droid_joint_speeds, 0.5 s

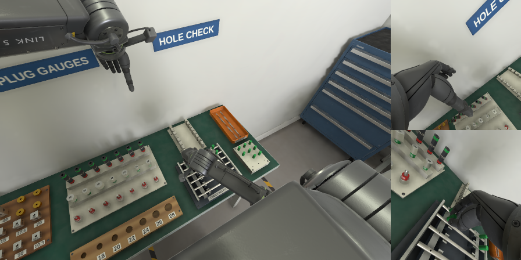R joints -5 22 -24 112 -3 -65 31, 431 -175 894, 2 -5 -100, 100 2 2, 5, tips 12 29 104, 18 48 105, 3 47 105, -8 34 55, -18 33 50. L joints 120 5 -110 84 -95 69 -99, 562 -64 1278, 0 0 -100, -100 0 0, 81, tips 13 10 103, 18 -89 104, 3 -90 105, -11 -90 102, -24 -88 86. Torso joints 893. Base. Head -29 52. Camera 120 -37 1557, 54 -30 -79, -48 -88 0

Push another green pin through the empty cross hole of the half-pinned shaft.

[0.00, -0.01, 0.00, -0.03, -0.01, 0.03, 0.00, 1.00, 0.000, 0.000, 0.000, 0.000, 0.000, 0.000, 0.000, 0.000, 0.000, 0.000, 0.000, 0.000, 0.000, 0.000, 0.000, 0.00, 0.00, 0.00, 0.00, 0.00, 0.00, 0.00, 0.00, 0.000, 0.000, 0.000, 0.000, 0.000, 0.000, 0.000, 0.000, 0.000, 0.000, 0.000, 0.000, 0.000, 0.000, 0.000, 0.000, 0.000, 0.000, 0.000, 0.00, 0.00]
